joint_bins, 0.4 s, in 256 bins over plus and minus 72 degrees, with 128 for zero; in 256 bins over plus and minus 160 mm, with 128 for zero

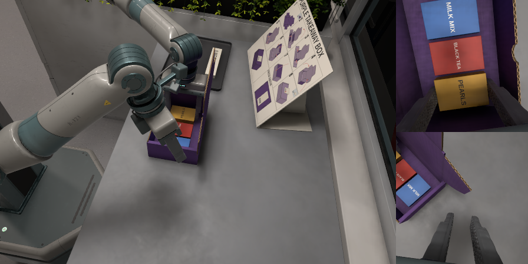R joints 28 7 -23 101 14 -105 -13, 647 -131 981, 31 6 -95, 61 -78 15, 30. L joints 40 16 -55 73 40 -88 -47, 617 122 826, -1 0 -100, -100 0 1, 84. Torso joints 919. Base. Camera 721 -516 1565, -4 61 -79, 99 16 7

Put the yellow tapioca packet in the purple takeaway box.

128 128 128 128 128 128 128 61 128 127 128 126 128 129 127 187 128 128 128 128
